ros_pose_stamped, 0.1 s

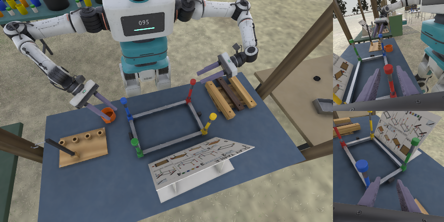R 456 -241 188, 43 57 -70, 79 -61 -1, 46. L 377 244 235, -1 -91 -41, -100 1 0, 46. Base. Camera 880 -90 854, -48 15 -86, 25 97 3
right_pose: {position: {x: 0.4561, y: -0.2412, z: 0.1881}, orientation: {x: -0.826, y: -0.407, z: -0.348, w: 0.175}}
right_gripper: {position: 0.0463}
left_pose: {position: {x: 0.3774, y: 0.2443, z: 0.2354}, orientation: {x: 0.591, y: -0.597, z: 0.382, w: 0.386}}
left_gripper: {position: 0.0459}
base: {forward: 0.0000, left: 0.0000, turn_left: 0.000}

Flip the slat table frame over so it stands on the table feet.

right_pose: {position: {x: 0.4562, y: -0.2372, z: 0.1820}, orientation: {x: -0.780, y: -0.442, z: -0.386, w: 0.219}}
left_pose: {position: {x: 0.3741, y: 0.2467, z: 0.1972}, orientation: {x: 0.587, y: -0.554, z: 0.430, w: 0.403}}
base: {forward: 0.0002, left: 0.0000, turn_left: 0.000}
